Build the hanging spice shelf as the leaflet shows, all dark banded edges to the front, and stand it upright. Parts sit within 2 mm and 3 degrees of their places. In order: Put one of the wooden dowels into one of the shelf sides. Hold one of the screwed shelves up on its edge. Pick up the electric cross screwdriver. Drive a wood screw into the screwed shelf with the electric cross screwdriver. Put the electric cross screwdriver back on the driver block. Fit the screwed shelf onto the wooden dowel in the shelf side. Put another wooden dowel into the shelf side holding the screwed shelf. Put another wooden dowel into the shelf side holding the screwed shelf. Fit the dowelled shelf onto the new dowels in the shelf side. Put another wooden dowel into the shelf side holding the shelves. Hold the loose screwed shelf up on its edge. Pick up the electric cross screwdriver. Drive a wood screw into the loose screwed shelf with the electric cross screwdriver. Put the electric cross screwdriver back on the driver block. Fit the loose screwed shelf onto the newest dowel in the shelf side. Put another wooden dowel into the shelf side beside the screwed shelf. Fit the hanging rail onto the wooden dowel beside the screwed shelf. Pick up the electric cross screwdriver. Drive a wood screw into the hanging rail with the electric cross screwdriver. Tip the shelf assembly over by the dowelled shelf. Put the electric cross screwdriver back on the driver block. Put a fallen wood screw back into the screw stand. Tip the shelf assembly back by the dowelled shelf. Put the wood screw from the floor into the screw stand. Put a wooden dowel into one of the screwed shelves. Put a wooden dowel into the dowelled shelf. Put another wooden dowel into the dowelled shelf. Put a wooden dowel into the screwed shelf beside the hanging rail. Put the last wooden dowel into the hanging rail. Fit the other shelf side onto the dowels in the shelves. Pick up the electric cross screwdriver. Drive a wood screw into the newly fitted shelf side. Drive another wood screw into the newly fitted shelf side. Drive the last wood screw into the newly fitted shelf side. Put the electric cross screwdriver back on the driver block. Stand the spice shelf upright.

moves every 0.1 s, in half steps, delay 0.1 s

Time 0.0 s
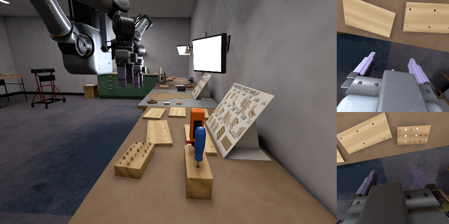C517 R457525422500600500496500400094e390434395 L453539510500600500497500400094e454432575

hold
R500498500 L500498500
R500492500e500492500 L500492500e500492500
R500484500e500484500 L500484500e500484500
R500476500e500476500 L500476500e500476500
R500470500e500468500 L500470500e501468498
R500462500e500462500 L500462500e500462500
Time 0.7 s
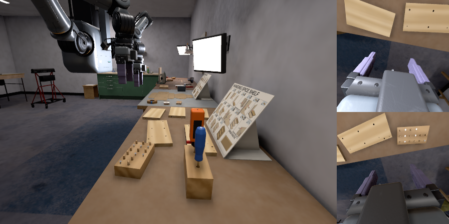C517 R456520422500600500496500400094e390429395 L452535510500600500497500400094e454426575

R500456500e499458502 L500456500e499458502
R500448500e496456503 L500448500e496454503
R500452500e497456501 L500452500e497456501
R500460500e500460500 L500460500e500460500
R500462500e500462500 L500462500e501462498
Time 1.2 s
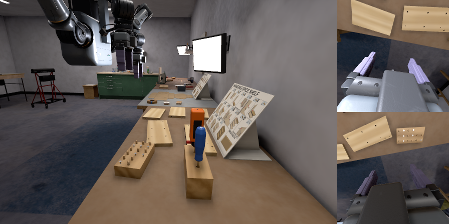C517 R456508422500600500496500400094e389417396 L452522510500600500497500400094e454414576

R500460500e500460500 L500460500e500460500
R500458500e500460500 L500460500e500460500
R500462500e500460500 L500462500e501460498
R500462500e500460500 L500460500e500460500
R500460500e500460500 L500460500e500460500
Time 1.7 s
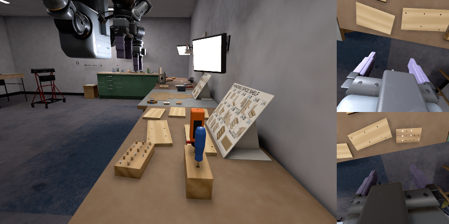C517 R456497422500600500496500400094e389406396 L452511510500600500497500400094e454403576

R500462500e501462498 L500462500e501462498
R500460500e500460500 L500460500e500460500
R500460500e500460500 L500460500e500460500
R500460500e500460500 L500460500e500460500
R500458500e500460500 L500460500e500460500
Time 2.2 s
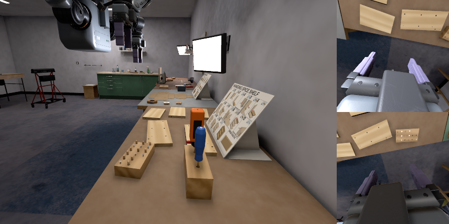C517 R456486422500600500496500400094e389395395 L452500510500600500497500400094e454392576

R500460500e500460500 L500460500e500460500
R502462501e502460501 L500462500e501460498
R500460500e502460501 L500460500e500460500
R500460500e500460500 L500460500e500460500
R500460500e500460500 L500460500e500460500
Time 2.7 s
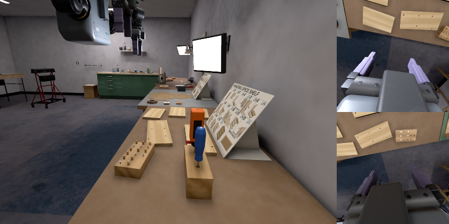C517 R456474422500600500496500400094e390384396 L452489510500600500497500400094e454381576

R500460500e500460500 L500460500e500460500
R500460500e500460500 L500458500e500460500
R500460500e500460500 L500460500e500460500
R500462500e500460500 L501462498e501462498
R500462500e500460500 L500462500e501462498
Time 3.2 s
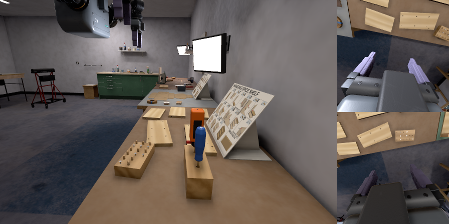C517 R457463422500600500496500400094e390373396 L452478510500600500497500400094e454370576

R500462500e500460500 L500462500e500460500
R500460500e500462500 L500460500e500460500
R500460500e500462500 L500460500e500460500
R500462500e500462500 L500462500e500460500
R500466500e501462498 L500466500e503464499
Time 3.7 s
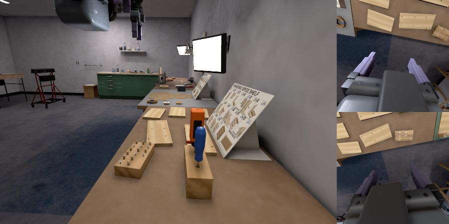C517 R457452422500600500496500400094e390362396 L452467510500600500497500400094e454359576

R500472500e504464497 L500472500e504468495
R500480500e504474497 L500480500e504476497
R500490500e501488498 L500490500e501486498
hold
hold
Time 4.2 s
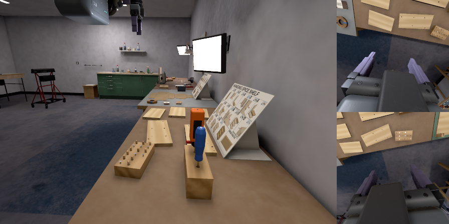C517 R457447422500600500496500400094e390356395 L453461509500600500497500400094e454354575

hold
hold
R500498500 L497498496497498501500
L494500489494494504500
L490502480491492505500
L486502474489488506500e517524510
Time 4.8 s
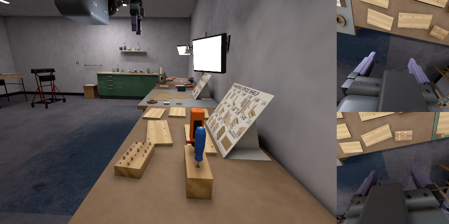C517 R457447422500600500496500400094e390356395 L452461508498600497500497400094e455355576

L484502468485484508500e523532517
L483500461481480513500e526536521
L482498454480478515500e527540522
L479494450476474518500e528548524
L481490447475468521500e529556531
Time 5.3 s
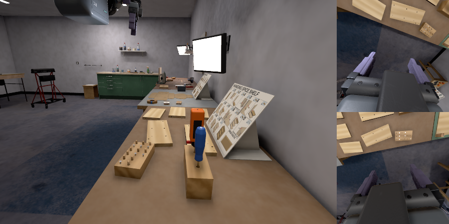C517 R457447422500600500496500400094e390356395 L447462497490597480518482403094e462366581

L484484444473462525500e529564531
L490480442472458527500e528570535
L496476443472456531500e526576539
L503472446471452537500e522586539
L515468450472446542500e516586545
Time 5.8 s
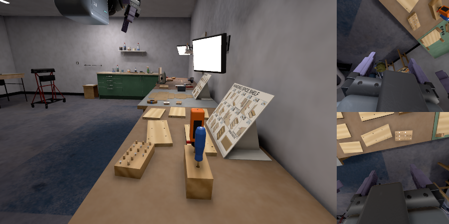C517 R457447422500600500496500400094e390356395 L444456482479584450559470425094e470386591

L527466457472442545500e511594547
L540466466473440549500e505598551
L554470474474438552500e496598547
L564478486475436557500e488602545
L577484496476434560500e479602550
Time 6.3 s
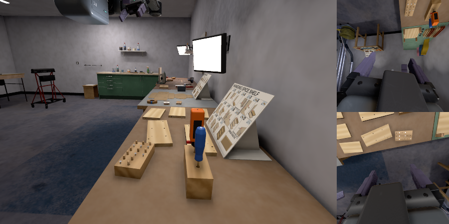C517 R456447422500600500496500400094e390356395 L454447472484558420597496478094e470412603

L589496513477434562500e470600550
L595508529477432562500e462596553
L597524543479432563500e454592551
L599536557478432565500e446586550
L598550570478432565500e440580547
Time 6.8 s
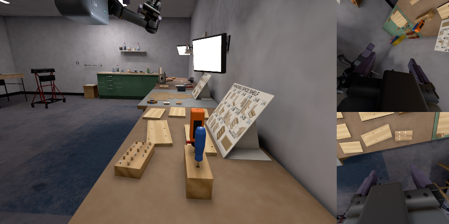C517 R457447422500600500496500400094e390356395 L480450479512539409577554533094e459438618

L593564584480434561500e435574549
L584574595481434560500e434564546
L574584605482434558500e430556545
L561590610483436554500e429548542
L549592616485438550500e429538539
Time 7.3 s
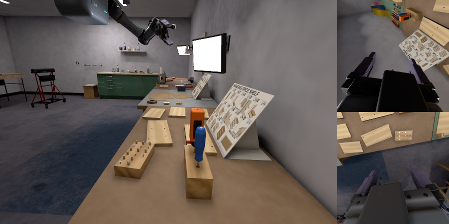C517 R457447422500600500496500400094e390356395 L503470505546540421505588547094e440454631

L538592617485440546500e431530538
L524592617488442541500e435524536
L513588614489446537500e438520533
L505580611491450533500e442514530
L499572606493452530500e446508526
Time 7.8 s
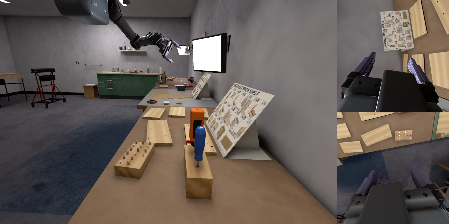C517 R457447422500600500496500400094e390356395 L511494537564554445448583522094e422461640

L494566599493456523500e451504524
L488558587495462520500e457502522
L486550577496466518500
L487540569498470514500
L487534556498476510500
